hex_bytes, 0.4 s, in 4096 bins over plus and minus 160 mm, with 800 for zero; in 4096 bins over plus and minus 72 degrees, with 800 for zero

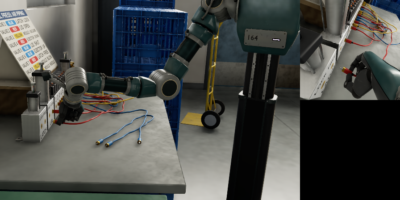R -302 455 1170, -34 93 -9, 3 11 99, 0, tips 19 36 106, 19 57 108, 6 45 63, -10 43 56, -22 41 51. Base. Camera 492, 1 28 96, 100 -5 0

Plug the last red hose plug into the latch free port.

80C8007F18137A37AEFFF800800800800800800800800800800800800800800800800800800
